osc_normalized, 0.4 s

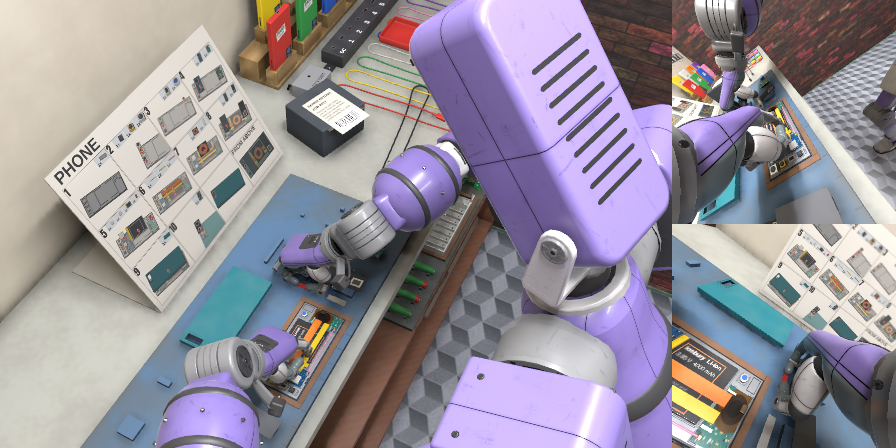R 472 -107 7, -1 2 -100, 100 3 -1, 5, tips 18 32 106, 18 61 107, 7 44 63, -10 43 56. L 412 73 29, 0 2 -100, 0 100 2, 0, tips 33 -78 94, 29 -110 121, 5 -40 64, -10 -38 59. Base. Camera 92 491 1057, 29 -56 -78, -88 -47 0

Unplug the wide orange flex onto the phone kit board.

[-0.010, 0.006, 0.079, 0.005, 0.018, 0.000, 0.52, -0.007, -0.073, 0.012, -0.013, 0.069, 0.000, 0.000, -0.003, 0.047, 0.000, -0.018, 0.047, 0.000, 0.000, 0.000, 0.000, 0.000, 0.000, 1.00, 0.000, 0.000, 0.000, 0.000, 0.000, 0.000, 0.000, 0.000, 0.000, 0.000, 0.000, 0.000, 0.000, 0.000, 0.000]
